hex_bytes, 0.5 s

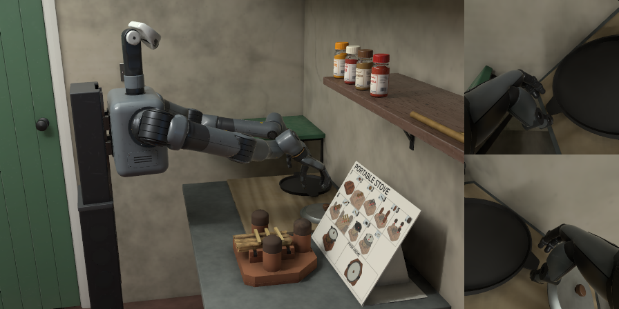R 299 778 2009, 0 100 0, 99 0 14, 51, tips 17 13 123, 27 81 125, 6 81 124, -16 81 121. L 265 776 2255, -1 99 10, -99 0 -14, 51, tips 16 -13 124, 27 -81 125, 6 -81 125, -13 -40 66. Base. Camera 845, -1 31 95, 100 3 0

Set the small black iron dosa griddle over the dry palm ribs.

80780488380080080076F8008008008008008008008008008008008008187FF889800800800786800800800800800800800800800800800800800800800
